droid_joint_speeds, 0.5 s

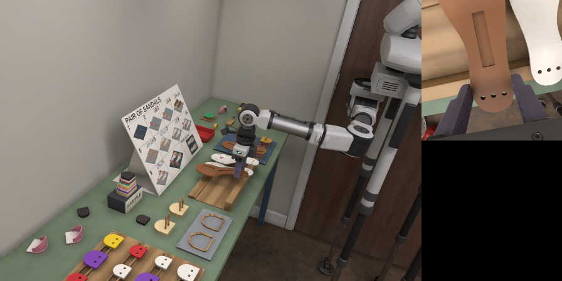R joints -93 90 85 84 -89 -95 9, 608 449 87, 0 0 -100, 0 -100 0, 48. Torso joints 598. Base. Camera 373 1486 761, 29 -83 -47, -92 -38 11

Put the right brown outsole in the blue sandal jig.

[-0.03, -0.02, -0.07, 0.62, -0.05, -0.07, -0.59, 0.65, 0.011, 0.000, 0.000, 0.000]
